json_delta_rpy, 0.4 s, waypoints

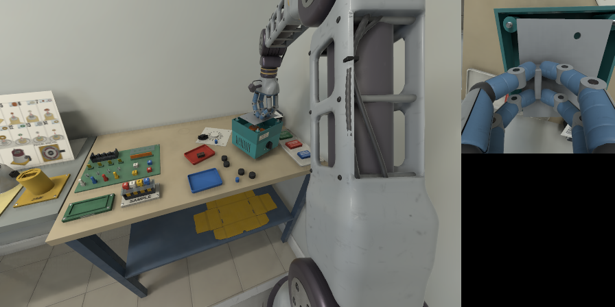R 891 -181 190, -1 0 -100, 94 34 -1, 2, tips 18 -8 146, 18 9 146, -18 8 146, -18 -10 145. Base. Head -19 39. Camera 321 162 503, 74 -26 -63, -33 -94 0

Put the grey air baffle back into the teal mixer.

{"arm": {"position": {"x": 2.7, "y": 0.1, "z": -0.4}, "rotation": {"roll": 0.0, "pitch": -0.3, "yaw": 0.0}, "grip": 0.00, "thumb": {"thumb_x": 0.0, "thumb_y": 21.3, "thumb_z": -11.6}, "index": {"index_x": 0.0, "index_y": -30.7, "index_z": -17.8}, "middle": {"middle_x": 0.0, "middle_y": -29.9, "middle_z": -18.3}, "ring": {"ring_x": 0.0, "ring_y": 28.3, "ring_z": -16.5}}, "base": {"forward": 0.0, "left": -0.4, "turn_left": 0.0}, "head": {"pan": -0.4, "tilt": -0.1}}
